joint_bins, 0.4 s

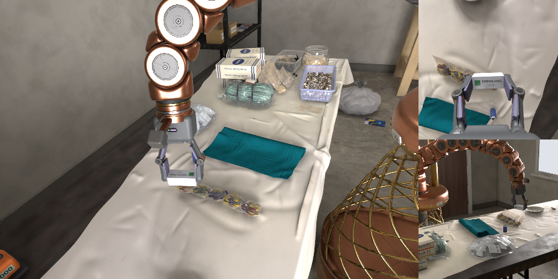R joints -37 21 2 10 11 24 101, 586 442 106, -7 20 -98, 94 34 1, 60. Torso joints 532. Camera 327 738 457, 43 -70 -57, -88 -46 -10

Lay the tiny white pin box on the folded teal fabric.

139 112 132 153 123 110 134 154 128
